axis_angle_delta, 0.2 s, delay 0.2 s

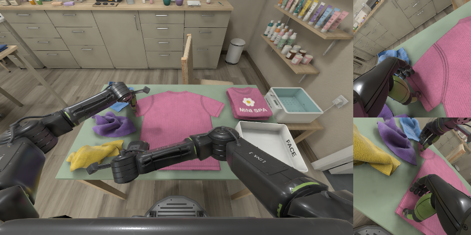R 314 164 21, 0 0 -100, 99 13 -1, 48, tips 15 16 124, 21 78 125, 4 78 125, -12 79 122, -27 81 109. L 615 236 23, 0 0 -100, -97 -25 0, 48, tips 15 -15 124, 21 -79 126, 4 -78 125, -12 -79 122, -27 -81 109. Base. Head 0 52. Camera 98 2 580, 61 0 -79, 0 -100 0

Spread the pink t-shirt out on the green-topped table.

right position: 0.0 0.0 -0.3; rotation: -0.69 0.73 0.00 0.1; gripper: 4.8; thumb: 0.0 -0.1 0.0; index: 0.0 0.1 0.0; middle: 0.0 0.1 0.0; ring: 0.0 0.1 0.0; little: 0.0 0.0 0.0
left position: 0.0 0.0 -0.3; gripper: 4.8; thumb: 0.0 0.0 0.0; index: 0.0 0.0 0.0; middle: 0.0 0.0 0.0; ring: 0.0 0.0 0.0
base: 0.0 0.0 0.0
